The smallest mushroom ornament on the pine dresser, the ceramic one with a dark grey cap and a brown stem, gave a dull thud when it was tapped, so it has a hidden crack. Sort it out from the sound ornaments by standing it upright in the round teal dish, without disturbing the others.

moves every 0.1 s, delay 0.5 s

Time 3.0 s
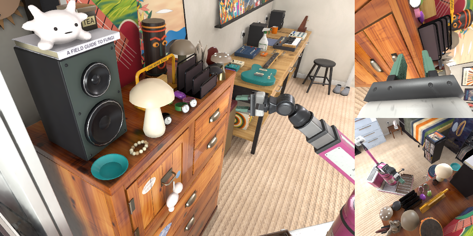C534 R565634481408514537493403521038e629642455

R496485546502502501500
R489489539
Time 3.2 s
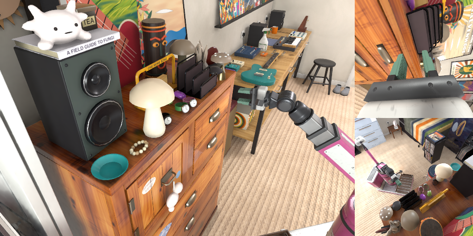C534 R569630490411508545497401511038e631641460

R486493529
R485495519
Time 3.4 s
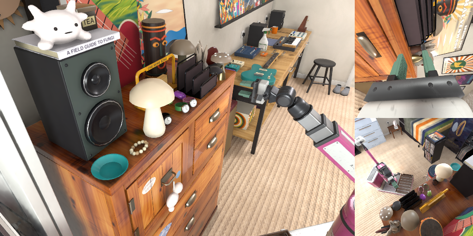C534 R572626501414502551499400503038e632640466

R488497511
R492498506
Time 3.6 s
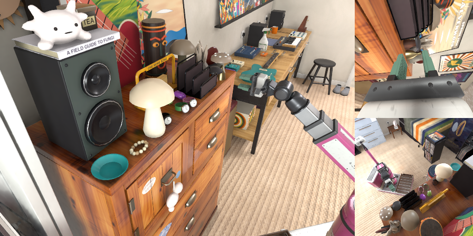C534 R572622512415501552500400501038e632638474

R496499502
R498499500
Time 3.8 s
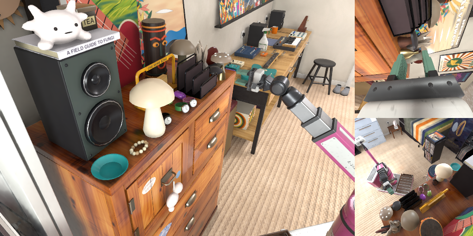C534 R570621519415500553500400500038e630636482

hold
hold
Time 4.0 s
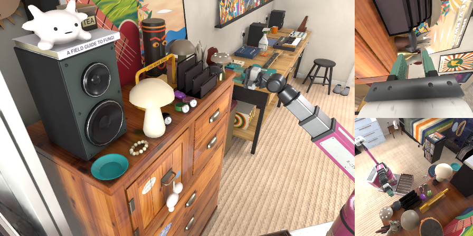C534 R567620523415500553500400500038e627635486

hold
hold
